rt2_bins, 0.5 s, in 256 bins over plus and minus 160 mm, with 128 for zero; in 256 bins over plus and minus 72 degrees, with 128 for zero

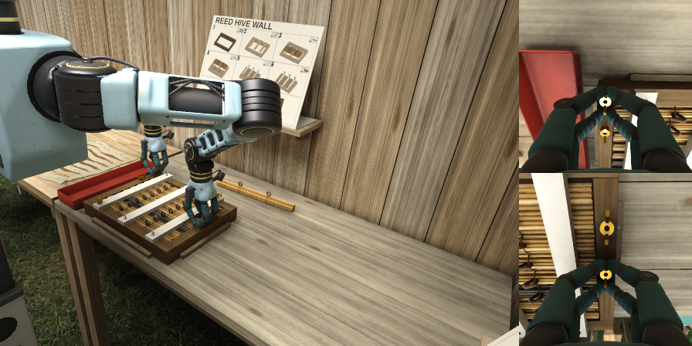R 381 -174 65, 0 0 -100, 1 -100 0, 0, tips 19 -6 131, 19 9 132, -19 7 130, -19 -8 131. L 502 179 65, 0 0 -100, 2 -100 0, 0, tips 19 8 131, 19 -7 131, -19 -8 130, -19 6 130. Base. Camera -219 -768 633, 74 50 -44, 59 -81 7

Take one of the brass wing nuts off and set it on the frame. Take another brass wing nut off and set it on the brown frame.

0 128 128 128 128 128 128 218 128 114 130 128 144 132 128 143 132 128 113 132 128 128 128 128 128 128 221 128 140 131 128 112 132 128 114 132 128 143 132 128 128 128
